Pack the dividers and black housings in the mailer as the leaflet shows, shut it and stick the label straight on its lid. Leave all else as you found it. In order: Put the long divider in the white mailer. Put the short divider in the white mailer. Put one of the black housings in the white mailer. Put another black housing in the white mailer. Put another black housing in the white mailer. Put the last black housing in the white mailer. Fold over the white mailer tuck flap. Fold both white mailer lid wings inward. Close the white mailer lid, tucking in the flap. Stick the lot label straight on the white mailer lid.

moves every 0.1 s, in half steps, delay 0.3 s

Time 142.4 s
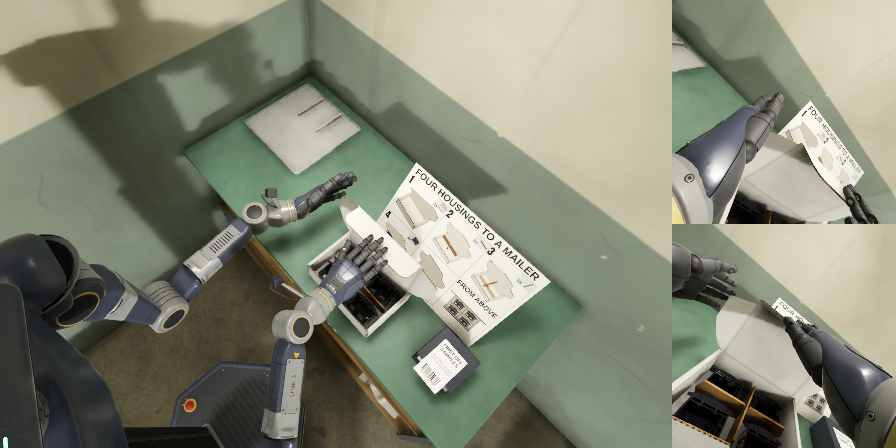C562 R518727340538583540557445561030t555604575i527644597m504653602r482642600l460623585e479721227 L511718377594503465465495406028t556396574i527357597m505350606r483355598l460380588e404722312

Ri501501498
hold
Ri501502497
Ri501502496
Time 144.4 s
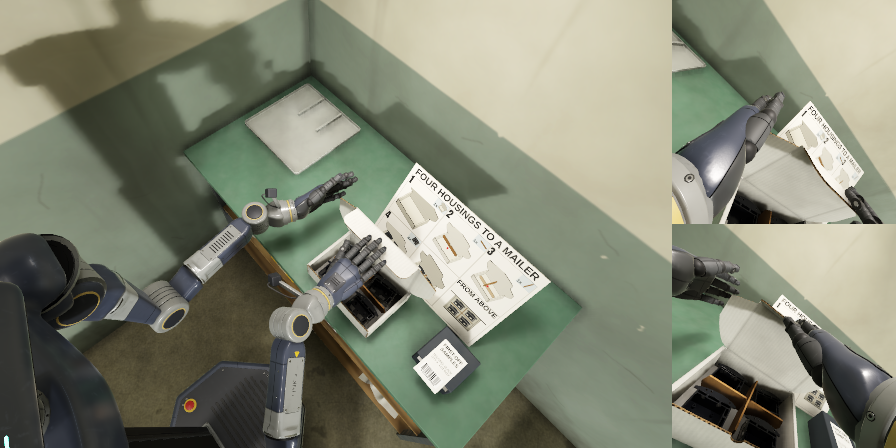C562 R514723336536586537559448562030t555604575i527644597m504653602r482644598l460623585e479721227 L511718377594503465465495406027t556396574i527357597m505351607r483355598l461379588e404722312

R537484531
R533494529l500501500
R526498522
R514498509
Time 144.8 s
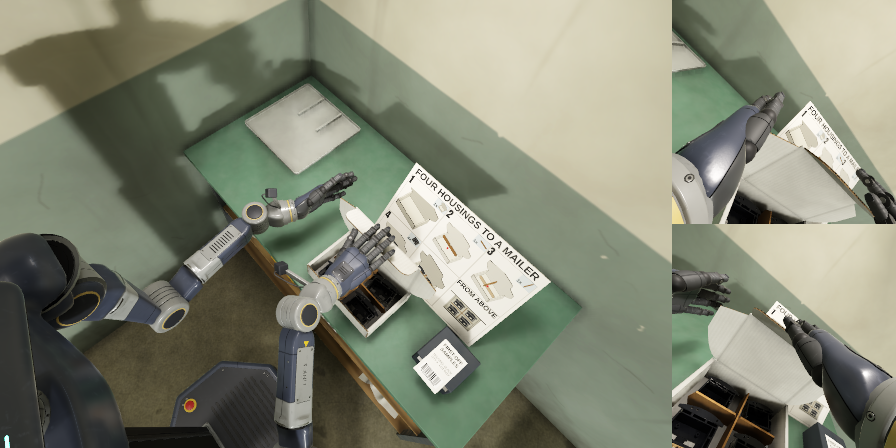C562 R520717342536586537559448562030t555604575i526644597m504653602r482644598l460622586e486718233 L511718377594503465465495406028t556396574i527357597m505350606r483355598l461379588e404722312

R503498500l500500499
Rl500501499
Rl500500499
R500500500l500499501
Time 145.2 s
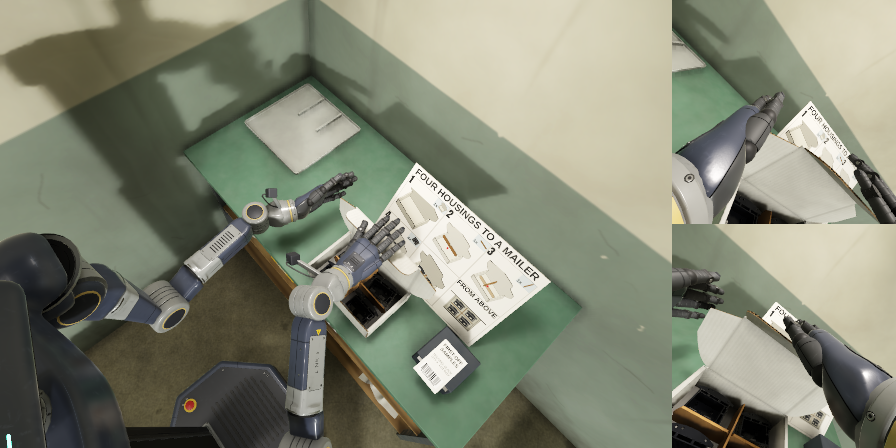C562 R524717345536586537559448562030t555604575i526644597m504653602r482644598l460623585e489717236 L511718378594503465465495406028t556396574i527357597m505350606r483355598l461379588e404722311

R503508503500502500500
R504518507
R500528503 Ll500501501
R494536494e495506489 Ll499498497
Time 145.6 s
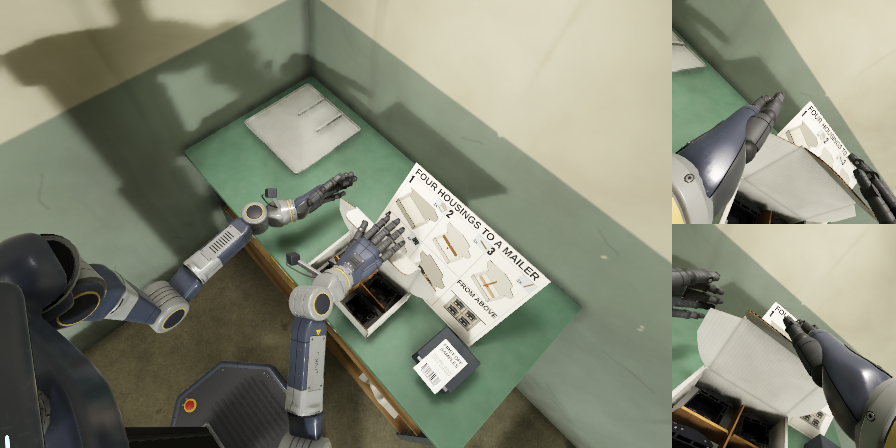C562 R524718345536586537559448562030t555604575i526644597m504653602r482644598l460623585e489717236 L511718377594503465465495406028t556396574i527357597m505350606r483355598l461379588e404722311

R492540491
R493538493
R493534493
R492524491
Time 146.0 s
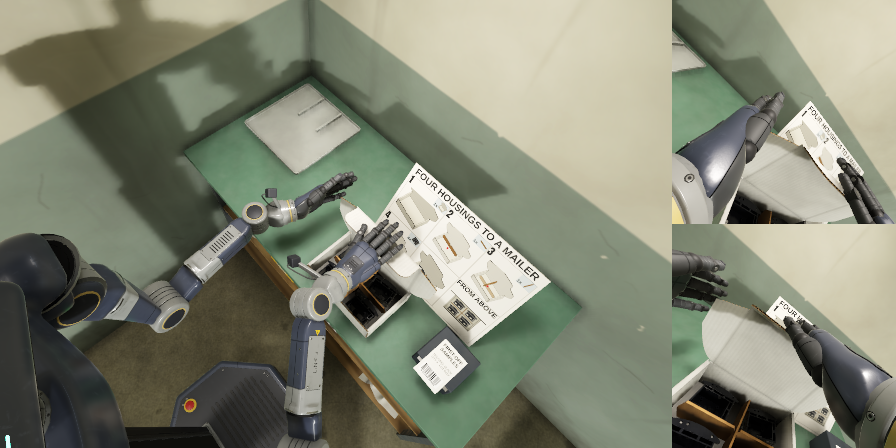C562 R524725345536585537559448561029t555604574i526644597m504653602r482644598l460622586e487718234 L511718377594503465465495406028t556396574i527357597m504350606r483355598l461380589e404722312

R482514484
R470510474499502501500
R465512469t501500500i501499501
R465516469
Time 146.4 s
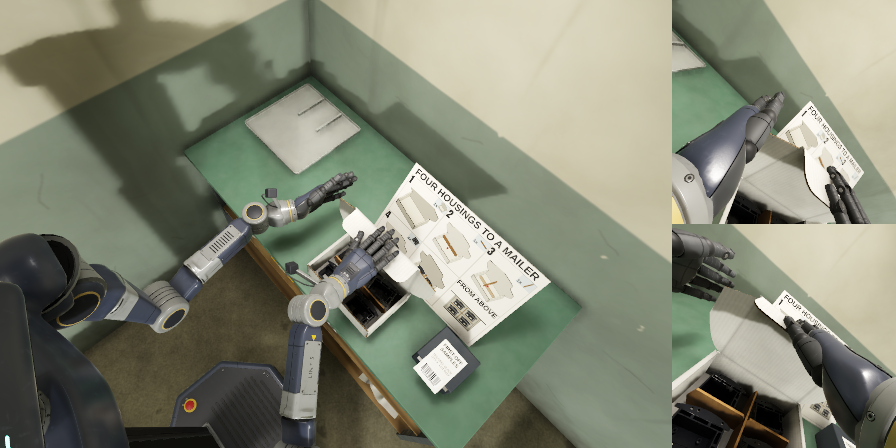C562 R521730343537585538559448561030t555604574i526645596m504653602r482645597l460624584e484720231 L511718377594503465465495406028t556396574i527357597m504350606r483355598l460379588e404722312

R467518468
R465520469t502499501i500498503
R467524471i500497503l500497503
R468526472t502499501i500496504 Ll500498497
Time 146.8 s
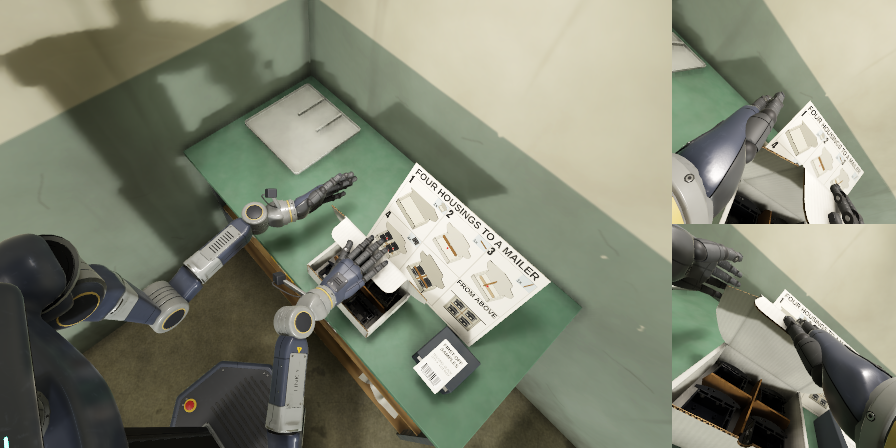C562 R514732337537585537559447561030t556604574i527645595m504653602r482645597l460624583e476722225 L511718377594503465465495407028t556396574i527357597m505350606r483355598l460379588e404722312

R468530472l500497503
R471532475t498501500r500499502
R478528480l500497503
R483522485i500497504l501497504
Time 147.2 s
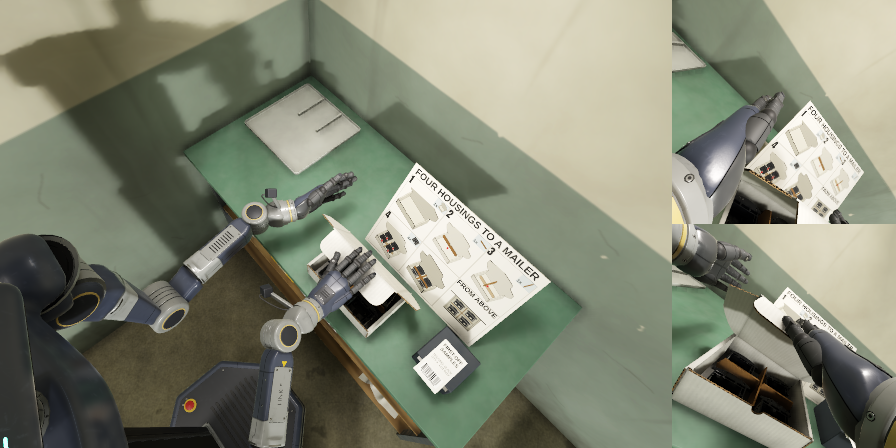C562 R507736331537585537559447561031t558603575i527644595m504653602r482645597l460623584e467723218 L511718377594503465465495407028t556396574i527357597m504350606r483355598l461379588e404722312

R492514491i500497504
Rt501500500r500498502
Ri501497504r500497503l501499502
Rt499500500r500498502l501499501
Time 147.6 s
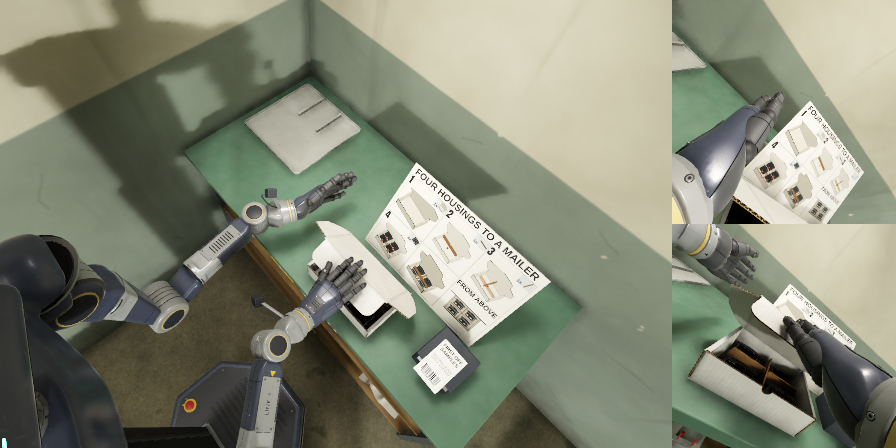C562 R503740327538585537559447560030t556604575i527644596m504653602r482645597l460622586e462723214 L511718377594503465465495406028t556396574i527357597m505350606r483355598l461379588e404722312

R500504500r501500500
R499494499i500498502r500500499l500499500
R499480499499500501500r500501499
R497462497500500500500i500498502
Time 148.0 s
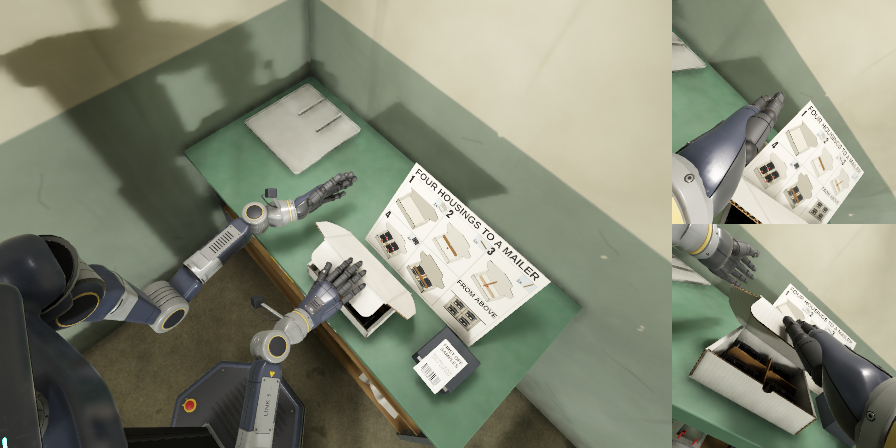C562 R503740327538585537559447560029t555604575i527644597m504653602r483644599l460622586e462723214 L511718377594503465465495406028t556396574i527357597m505350606r483355598l461379588e404722312

R496450496l500501499
R497446497500500500500i500498501l500502499
R500444497
R506446494504500502500i500502498
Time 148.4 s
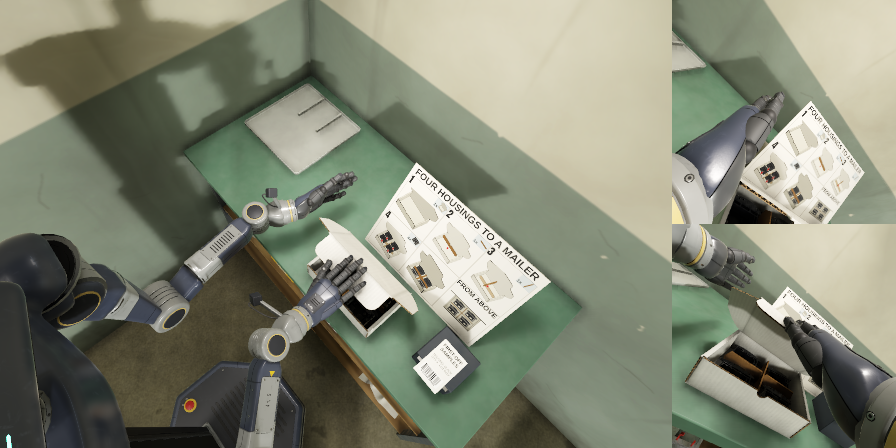C562 R503733327537585537560447560029t555604575i527642599m504653602r483645598l460621586e463724215 L511718378594503465465495406028t556396574i527357597m505350606r483355598l461379588e404722312

R516448485508500506500
R538454456519498520500i500502498 L500498497501502499500
R560462429530498532500 L499498493503506500500
R567464423534498533500 L499498484503516503500
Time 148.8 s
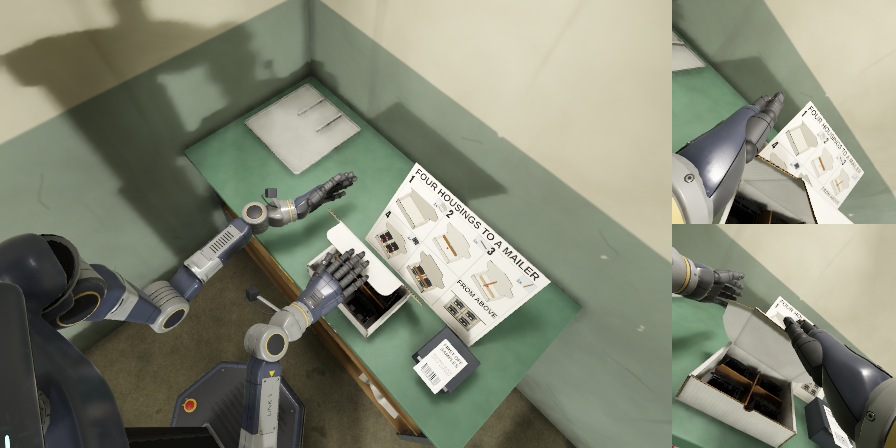C562 R505721326536585540561447559029t555604575i527643598m504653602r483645598l460623585e466724217 L511718378594503465465495406028t556396574i527357597m504350606r483355598l461379588e404722312

R563466427533498532500 L501500480504524504500
R561470434530498532500 L500502483506524503500
R561474439529498536500 L500504486504520502500
R561476448530496538500 L499500490501514501500m500501500l500501501
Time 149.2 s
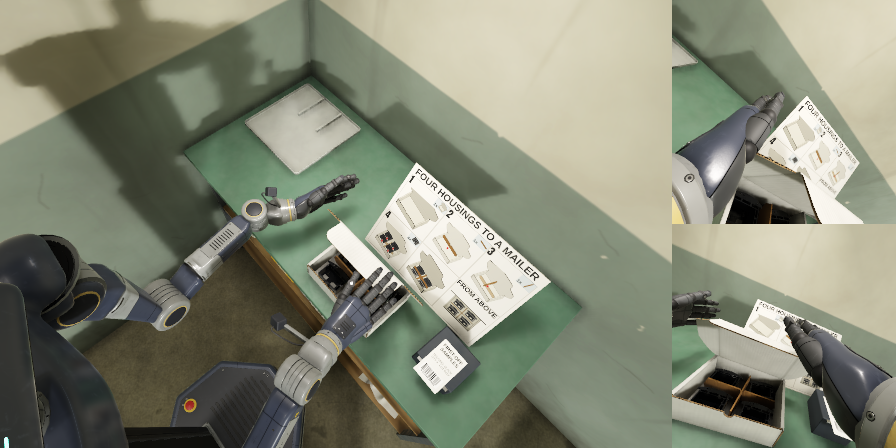C562 R517713311514579560573451548029t555604575i527643597m504653602r483645598l460623586e451722212 L511718374589505455455497411028t556396574i527357597m505350606r483355598l461379588e405721314

R560486468533498540500 L499498493501508501500m500497496l499498497
R560496490534502542500 L499498496
R557508520536506541500
R553520544536510538500
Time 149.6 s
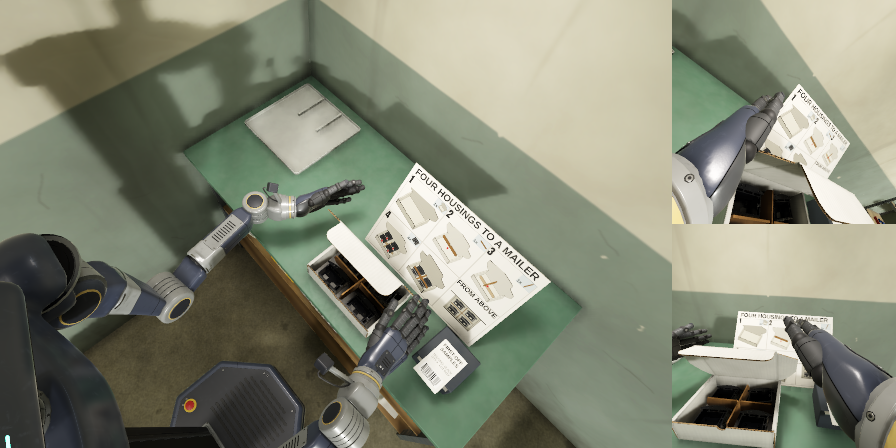C562 R531708301493564576584463539029t555604575i527643597m504653602r483645598l460623586e454723216 L511719372583507445445498416027t556396574i527357597m505352608r483355598l461380589e406720317

R549530564536512538500
R548534573539512538500 Ll500498497
R547536579539510538500
R543536575534508536500
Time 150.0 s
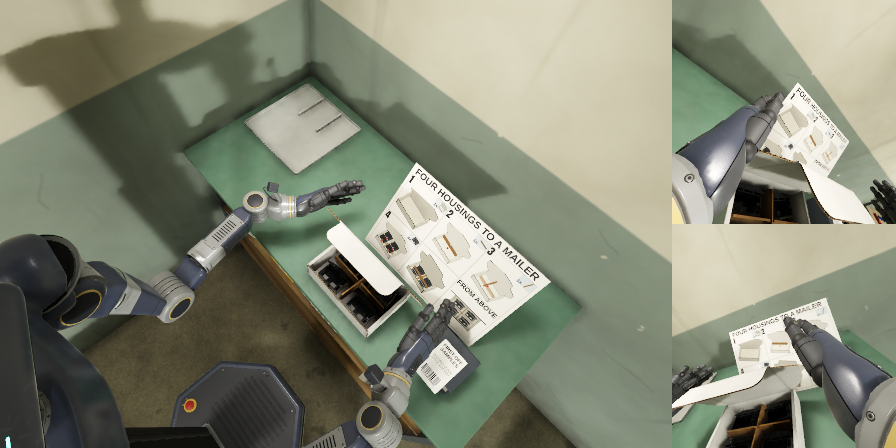C562 R543711310482537591595481526029t555604575i527643597m504653602r483645598l460623586e464724219 L511719372583507445445498417028t556396574i527357597m505350607r483355598l460379588e406720317

R535530560529506530500
R523522542521504522500
R509510521510502510500
R498502507
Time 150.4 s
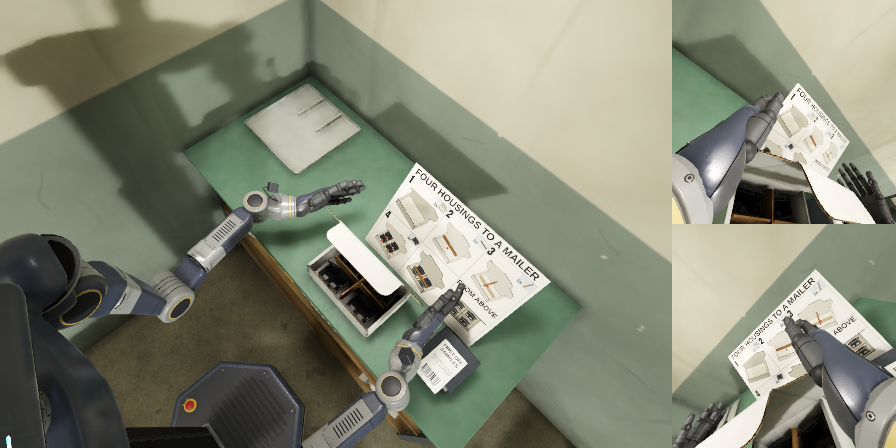C562 R554717326482507598598502518029t555604575i527643597m504653602r483645598l460623586e476722223 L511719372583507445445498417028t556396574i527357597m505350606r483355598l461380588e406720317

hold
hold
hold
hold
